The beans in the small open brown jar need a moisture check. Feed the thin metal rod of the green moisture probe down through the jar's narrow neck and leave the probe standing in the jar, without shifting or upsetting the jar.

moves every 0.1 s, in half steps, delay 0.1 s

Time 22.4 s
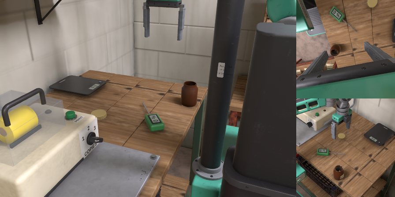C526 R510554486500600500408500538110e569498415

hold
R499502493
R497506481500498500495
R492518462500492500500
R489532444500482500490
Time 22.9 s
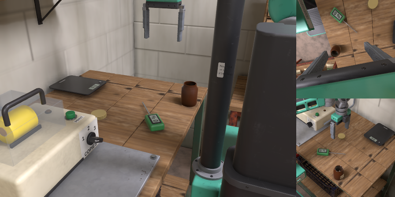C526 R510556482500600500407500536105e571498412

R487550430500474500500
R486564422500468500495
R486576425500466500500
R487582432500466500496
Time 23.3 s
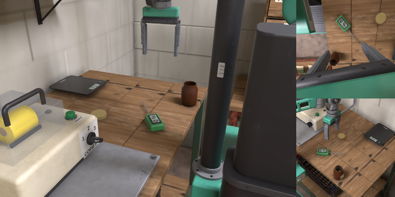C526 R507566468500600500402500518095e575497406

R488588439503466500500
R488592447508466501495
R490594458513466502500
R491598465515466503500
